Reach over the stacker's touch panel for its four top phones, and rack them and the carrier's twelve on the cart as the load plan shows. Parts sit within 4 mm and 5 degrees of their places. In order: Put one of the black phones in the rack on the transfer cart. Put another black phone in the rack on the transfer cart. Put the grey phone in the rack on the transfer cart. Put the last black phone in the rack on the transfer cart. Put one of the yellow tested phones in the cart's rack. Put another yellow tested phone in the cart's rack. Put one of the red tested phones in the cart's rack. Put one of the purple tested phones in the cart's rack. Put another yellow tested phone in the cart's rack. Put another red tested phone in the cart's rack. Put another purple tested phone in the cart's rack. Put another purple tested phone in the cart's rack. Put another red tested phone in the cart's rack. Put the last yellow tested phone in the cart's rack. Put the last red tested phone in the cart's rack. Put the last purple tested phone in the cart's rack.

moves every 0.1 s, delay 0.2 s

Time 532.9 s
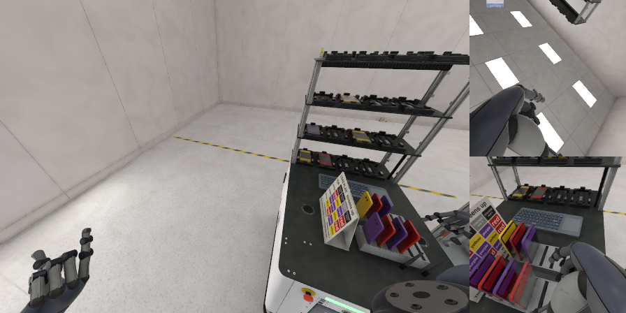C534 R671627325439578509534515593059t515496624i515597626m507543574r490540566l479539560e630549275 L412581292462445574410539482072t515512623i515394623m506456574r490459566l478461559e436629178 E480534

hold
hold
hold
hold
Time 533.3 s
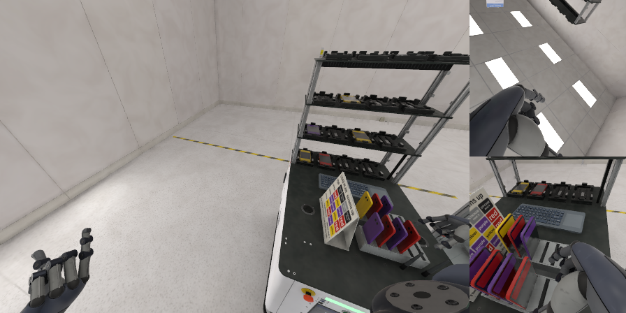C534 R670632326439579509534515593059t515496624i515597626m507543574r490540566l479539560e630552277 L412581292462445574410539482072t515512623i515394623m506456574r490459566l478461559e436629178 E480534

hold
hold
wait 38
R491512501
R483523503499500499500
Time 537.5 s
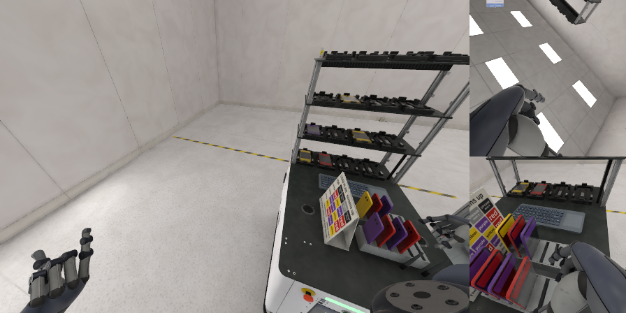C534 R670632326439579509534515593059t515496624i515597626m507543574r490540566l479539560e630552277 L412581292462445574410539482072t515512623i515394623m506456574r490459566l478461559e436629178 E480534

R481526505
R483523505
R484521503
R487517501
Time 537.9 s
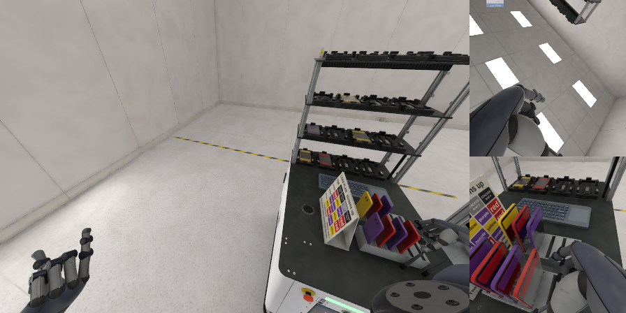C534 R664641327440579509534516593059t515496624i515597626m507543574r490540566l479539560e630552277 L412581292462445574410539482072t515512623i515394623m506456574r490459566l478461559e436629178 E480534

R492509500
hold
R499500499
R500500499
